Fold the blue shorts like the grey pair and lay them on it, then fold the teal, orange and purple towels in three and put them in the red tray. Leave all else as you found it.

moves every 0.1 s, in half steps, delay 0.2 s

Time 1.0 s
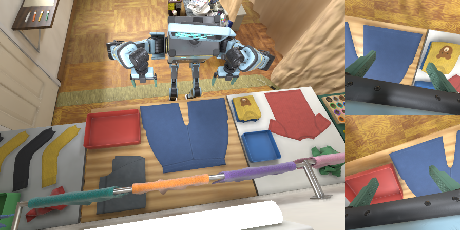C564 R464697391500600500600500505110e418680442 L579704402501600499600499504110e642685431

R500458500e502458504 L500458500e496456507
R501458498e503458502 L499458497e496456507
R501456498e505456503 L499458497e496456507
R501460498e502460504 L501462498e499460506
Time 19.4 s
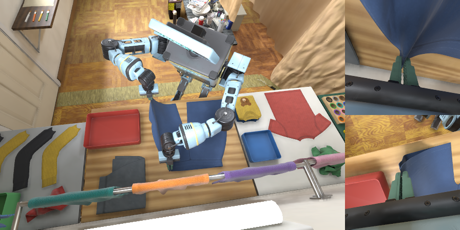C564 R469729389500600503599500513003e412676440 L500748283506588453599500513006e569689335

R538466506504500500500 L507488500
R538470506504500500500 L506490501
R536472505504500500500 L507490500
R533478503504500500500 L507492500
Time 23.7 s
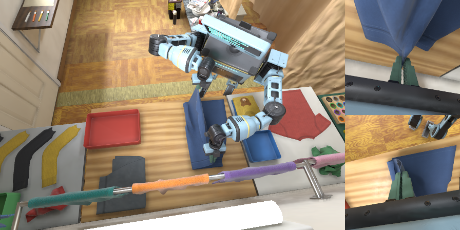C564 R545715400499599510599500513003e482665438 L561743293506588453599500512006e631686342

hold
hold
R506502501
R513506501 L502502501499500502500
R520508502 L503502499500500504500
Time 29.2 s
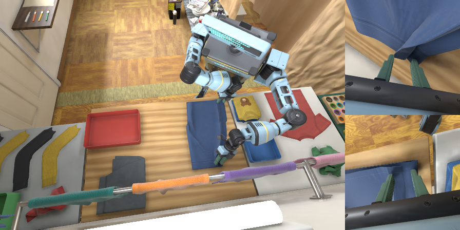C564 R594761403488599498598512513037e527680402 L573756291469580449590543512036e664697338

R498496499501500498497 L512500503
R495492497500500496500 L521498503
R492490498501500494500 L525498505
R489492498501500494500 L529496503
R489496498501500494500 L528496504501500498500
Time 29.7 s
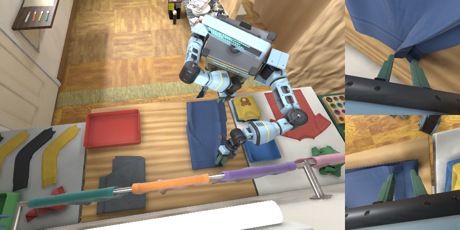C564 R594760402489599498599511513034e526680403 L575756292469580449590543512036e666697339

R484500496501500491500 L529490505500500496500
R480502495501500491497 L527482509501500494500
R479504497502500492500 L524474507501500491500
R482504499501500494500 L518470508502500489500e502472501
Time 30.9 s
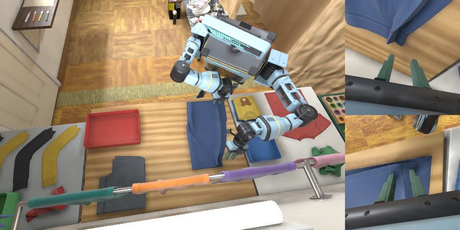C564 R587762401499600500599501513031e513683406 L586742297484588455596524513036e670687340

hold
L500498500501500498500
hold
hold
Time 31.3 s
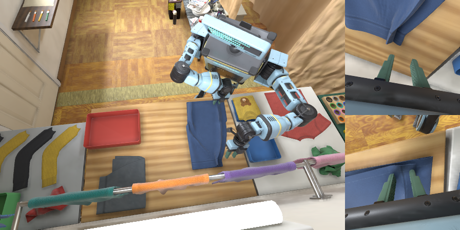C564 R587763401499600500599501513030e513684406 L586739298489591460598518513036e668685340

R500504500501500498490
R500504500501500498490
R500504500500500500500
R499504502500500500503
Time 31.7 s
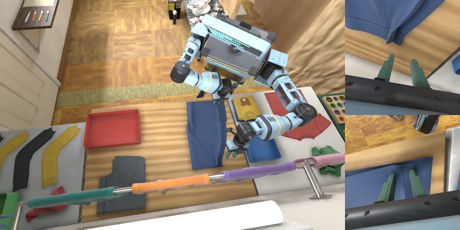C564 R587763401500600500599500513024e513684406 L586739298489591461598517513036e667685340

hold
hold
R500504500500500500491
hold
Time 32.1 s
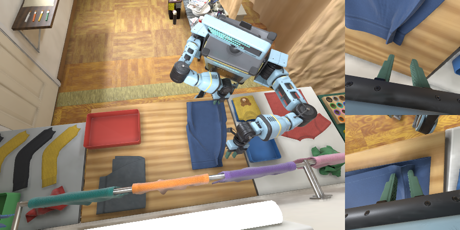C564 R587763401500600500599500513024e513684406 L586739298489591461598517513036e667685340

hold
R497504501
R497504501500500500494 L500500500
hold
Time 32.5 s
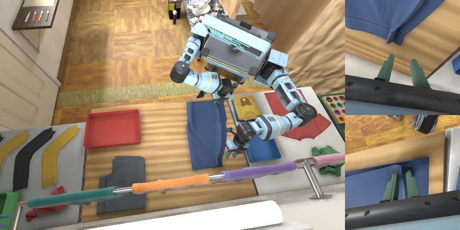C564 R587763401500600500599500513017e513684406 L586739298489591461598517513036e667685340

hold
R500504500502500501494
R500504500502500501494
hold
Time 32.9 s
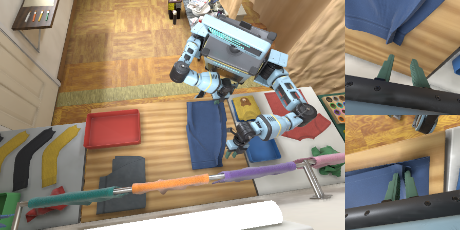C564 R587763401500600500599500513006e513684406 L586739298489591461598517513036e667685340

hold
hold
R500504500500500500490
hold
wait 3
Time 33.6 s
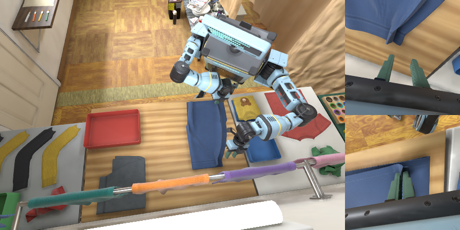C564 R587763401500600500599500513004e513684406 L586739298489591461598517513036e667685340

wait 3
R502498501
R502492501
R503482502
R506476501
R511478502
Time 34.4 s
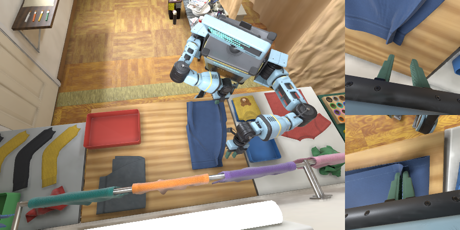C564 R587762401500600500599500513004e513684406 L586739298489591461598517513036e667685340

R515484502
R519488504
R523494504e527490493
R528496504
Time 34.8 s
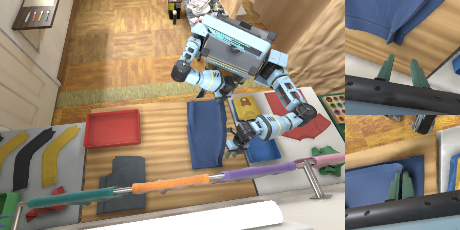C564 R589757401500600500599500513004e514682406 L586739298489591461598517513036e667685340

R529498505
R528502504499500502500
R523508504
R519514504498500503500
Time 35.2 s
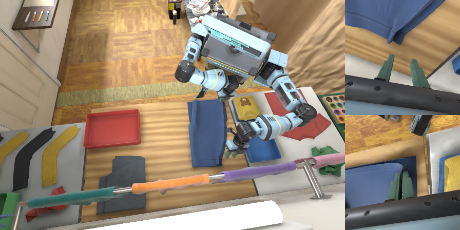C564 R595757402500600500599500513004e520680404 L586739298489591461598517513036e667685340

R514518503499500506500
R511518502e524514491
R506512501500500504500e510520494
R503508502
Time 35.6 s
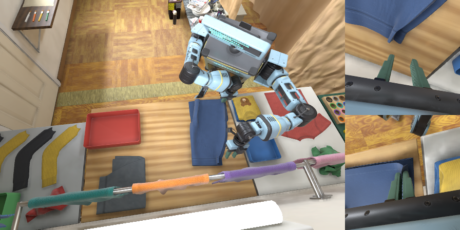C564 R599760403496600499599504513004e526681402 L586739298489591461598517513036e667685340

hold
hold
hold
L495500509503500499500
L492500518505502499500
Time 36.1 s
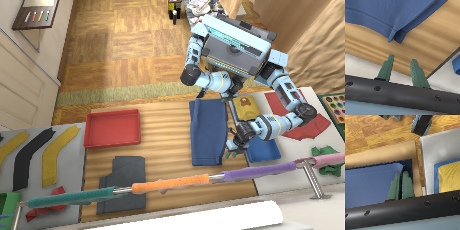C564 R600761403495600499599505513004e528684402 L586739298489591461598517513036e667684340

L488500530509502496500
L483502538512500495500
L477502549514500496500
Re500498500 L474504557516502496500e470490499
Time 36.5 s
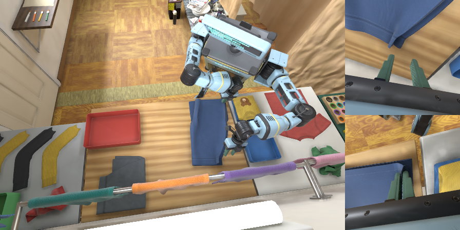C564 R600761403495600499599505513004e528684402 L584739302490593465598515513036e666684339

L472502565519502495500
L469502570520502493500
R500500500 L467506573520502493500
L467504573519502495500
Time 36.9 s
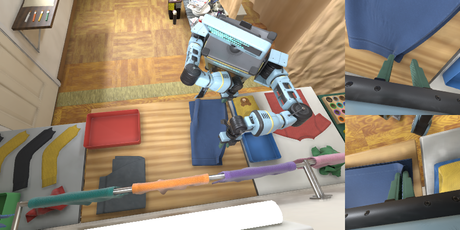C564 R600761403495600499599505513004e528684402 L579740315494597477599510514036e660683339

L468504572519502495500
L468506572521502496500e462500501
L468506572520500498500
L468504572517500498500
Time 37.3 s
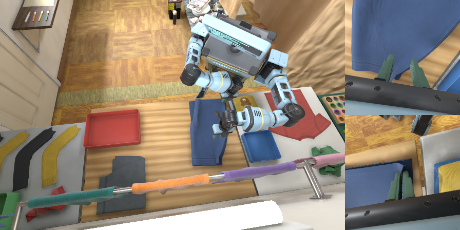C564 R600761403495600499599505513004e528684402 L572741331498600491599503513036e651684339

L468504572517500498500
L470506573519500499500
L469506570518500501500
L469508570515502502497
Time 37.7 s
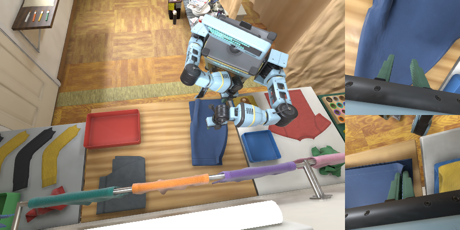C564 R599761403495600499599505513004e528684402 L565742346499600505599500514036e644685340

L469510570515500502497e467510506
L469514570515500502500e471510506
L469516570515500502500
L469518570516500504500
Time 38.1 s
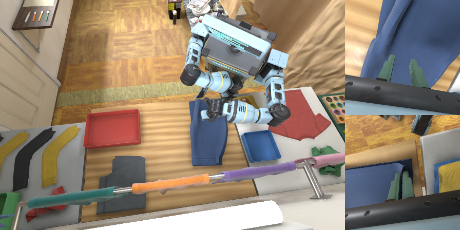C564 R599761403495600499599505513004e528684402 L558744362498599516599499514033e637688341

L471520571514500503500
L472520569515500502500
L472520565513500501497
L474520557511500502500
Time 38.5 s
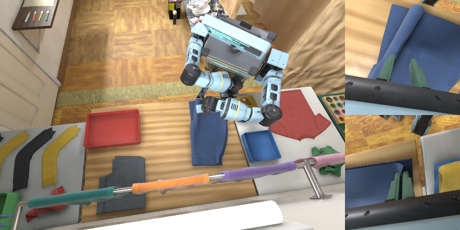C564 R600761403495600499599505513004e528684402 L552748377497596527599500513033e630692342

L479516548510500503500
L484514539508500502500
L488512530506500501500e484506507
L490508522
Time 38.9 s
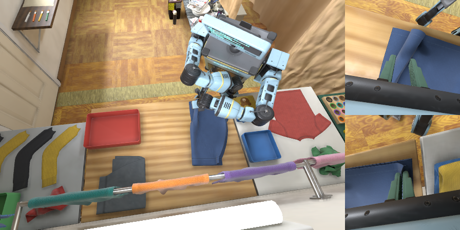C564 R599761403495600499599505513004e528684402 L547751389495594535599500513030e623697345

L496502511502500501500
hold
hold
hold
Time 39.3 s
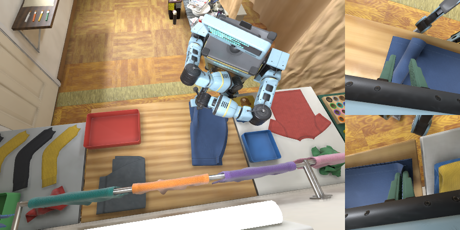C564 R599761403495600499599505513004e528684402 L545753393495593537599500513030e621698346

L500506500
L500514500
L502520501
L501522503
L501524503
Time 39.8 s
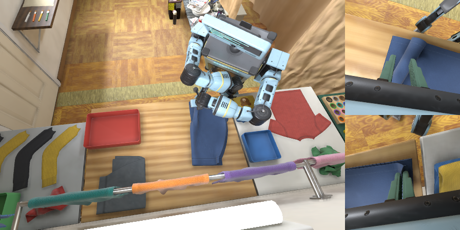C564 R599761403495600499599505513004e528684402 L545754393495593537599500513030e621699346

L501524503
L502520501
L502516501
hold
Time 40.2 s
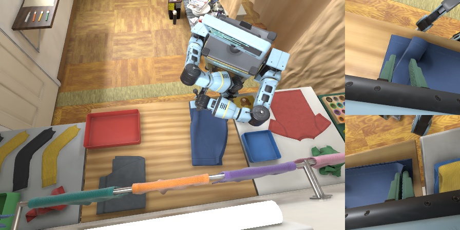C564 R599761403495600499599505513004e528684402 L545759393495593537599500513030e621702346

hold
L500500500
hold
L500500500500500500497
hold
L502500501500500500494
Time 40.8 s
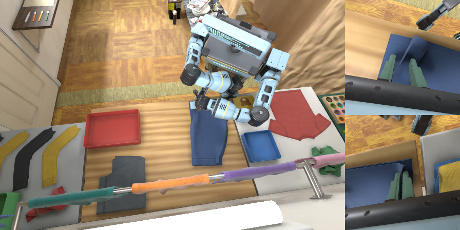C564 R599761403495600499599505513004e528684402 L545761393495593537599500513030e621703346

hold
hold
L502500501500500500495
hold
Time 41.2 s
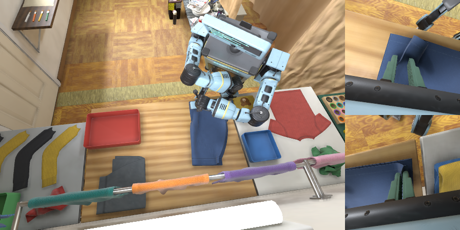C564 R599761403495600499599505513004e528684402 L546761393495593537599500513023e621703346

L503500499
hold
hold
L500500500500500500497
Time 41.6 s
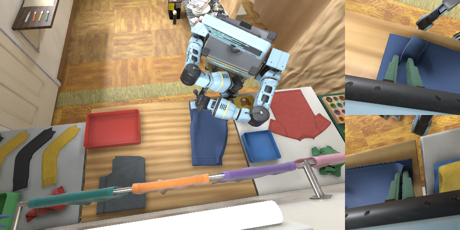C564 R599761403495600499599505513004e528684402 L546761393495593537599500513018e621703346

hold
L502500501500500500497
hold
L502500501
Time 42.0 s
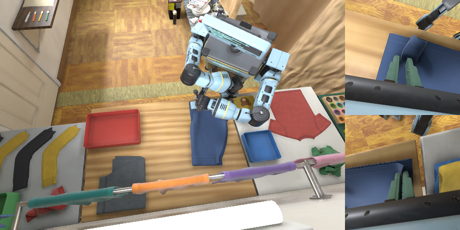C564 R599761403495600499599505513004e528684402 L546761393495593537599500513015e621703346

hold
L502500501500500500494
L504502500500500500494
L507502500500500500495
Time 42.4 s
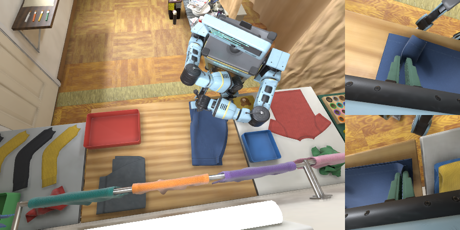C564 R599761403495600499599505513004e528684402 L546761394495593537599500513006e622703346

L504500500
hold
hold
hold
L498500499
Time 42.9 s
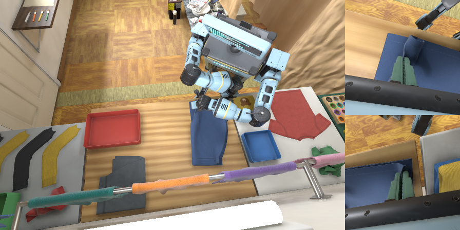C564 R599761403495600499599505513004e528684402 L547761394495593537599500513002e622703345

L495498497
L490498497
L489496496
L489496496
L486496497
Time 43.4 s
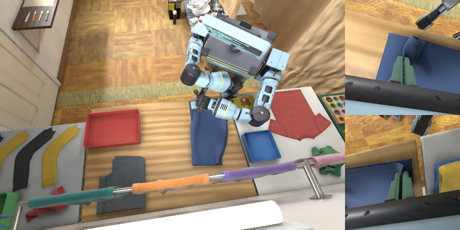C564 R600761403495600499599505513004e528684402 L546761393495593537599500513002e622703346

L486496497
L487496495
L487496495
L489498496
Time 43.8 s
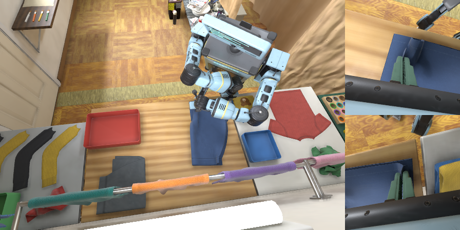C564 R599761403494600499599506513004e528684402 L544760392496593537599499513003e620703347

L492498498
hold
hold
R504500500501500498509
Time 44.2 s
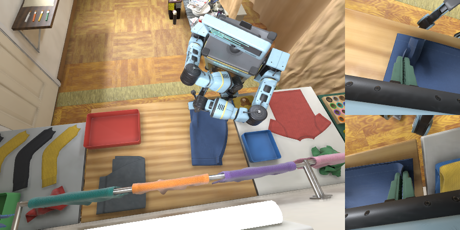C564 R599761403494600499599506513004e528684402 L542760392496593537599499513003e618703347

R506500501
R506500501501498498510
R506500501
R503502499498500499493
R502502501
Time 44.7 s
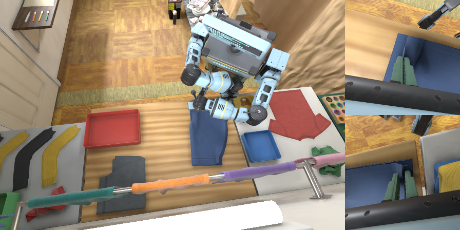C564 R600761403494600500599506513016e528684402 L542760392495593537599500513002e618703347

R502500501500500500500
R502500501500500500503
L498500499
L494500499
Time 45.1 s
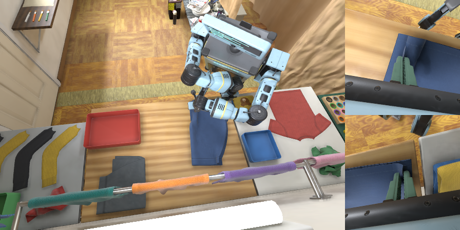C564 R600761403495600499599506513009e529684401 L542760392495593537599500513002e618703347

R503500499 L489500498
Re501518498 L485500498
L485500498
R502500501e494522499 L486502497
